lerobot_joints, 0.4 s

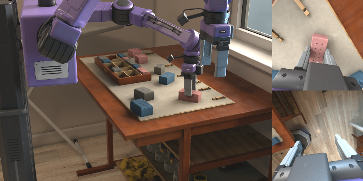R joints 151 0 -42 83 46 -90 -17, 476 -489 318, 0 0 -100, 0 -100 0, 94. L joints 91 0 70 52 -50 -89 37, 589 -15 49, 0 0 -100, -64 -77 0, 40. Torso joints 685. Base. Camera 46 -1490 679, 20 91 -37, 98 -21 -1
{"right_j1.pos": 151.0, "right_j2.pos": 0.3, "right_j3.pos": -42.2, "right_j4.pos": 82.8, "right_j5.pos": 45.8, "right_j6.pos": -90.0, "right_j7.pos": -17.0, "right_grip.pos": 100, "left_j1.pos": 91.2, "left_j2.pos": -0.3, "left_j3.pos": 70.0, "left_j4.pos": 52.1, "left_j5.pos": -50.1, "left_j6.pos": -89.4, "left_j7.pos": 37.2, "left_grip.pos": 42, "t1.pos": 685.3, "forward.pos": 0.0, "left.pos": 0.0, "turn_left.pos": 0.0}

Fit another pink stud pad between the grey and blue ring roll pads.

{"right_j1.pos": 151.1, "right_j2.pos": 0.2, "right_j3.pos": -42.2, "right_j4.pos": 83.0, "right_j5.pos": 45.8, "right_j6.pos": -89.9, "right_j7.pos": -17.1, "right_grip.pos": 100, "left_j1.pos": 93.9, "left_j2.pos": 1.3, "left_j3.pos": 70.2, "left_j4.pos": 55.1, "left_j5.pos": -48.4, "left_j6.pos": -90.8, "left_j7.pos": 38.7, "left_grip.pos": 31, "t1.pos": 685.3, "forward.pos": 0.0, "left.pos": 0.0, "turn_left.pos": 0.0}
